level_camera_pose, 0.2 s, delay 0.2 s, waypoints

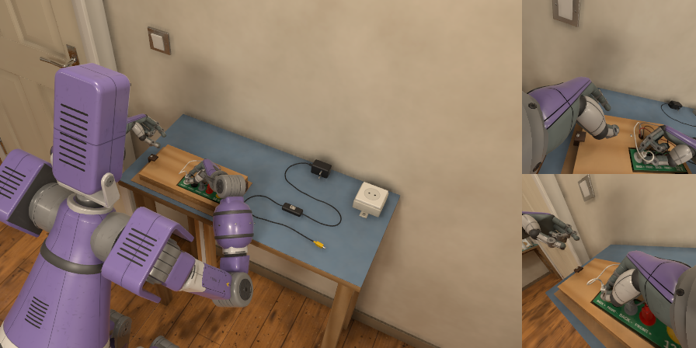R -191 1149 1086, -73 66 15, 13 -7 99, 0, tips 17 37 124, 16 56 126, 7 45 63, -10 43 56. L -288 1056 1167, 75 64 -16, -22 0 -98, 20, tips 15 -22 124, 15 -71 125, 7 -43 74, -10 -40 66. Base. Camera 1202, 2 72 70, 100 -3 0
R452787521427566515513493599000t500500500i500500500m500500500r500500500 L428764542575564484478500402020t500500500i500500500m500500500r500500500 B500500500

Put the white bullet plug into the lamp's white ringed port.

R452792521427567513513494599000t502536481i507463479r500499500 L428764542575564483478500402020t500499500i499500500
